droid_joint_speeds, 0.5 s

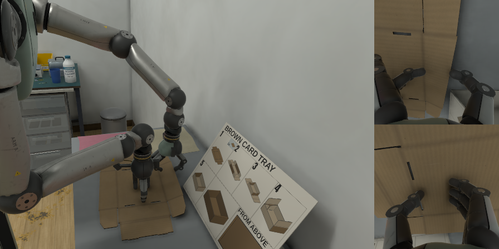R joints -5 2 -24 102 -1 -96 -54, 396 -82 20, 0 1 -100, 18 98 1, 51, tips 0 -35 145, 23 33 146, 0 34 146, -23 34 146. L joints 74 -2 -118 57 -60 4 -36, 521 -3 25, -6 0 -100, 98 -17 -6, 44, tips 0 34 131, 23 -103 129, 0 -28 131, -23 -103 129. Torso joints 856. Base. Camera 202 -793 670, 39 80 -45, 91 -41 8

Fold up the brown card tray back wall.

[0.00, 0.00, 0.00, 0.00, 0.00, 0.00, 0.00, 0.59, 0.000, 0.000, 0.000, 0.000, 0.000, 0.000, 0.000, 0.000, 0.000, 0.000, -0.002, 0.000, 0.02, 0.02, 0.01, 0.04, -0.01, -0.01, 0.02, 0.80, 0.000, -0.006, -0.002, 0.000, 0.000, 0.000, 0.000, 0.000, 0.000, 0.000, 0.000, 0.000, 0.000, 0.000, 0.000, 0.000]
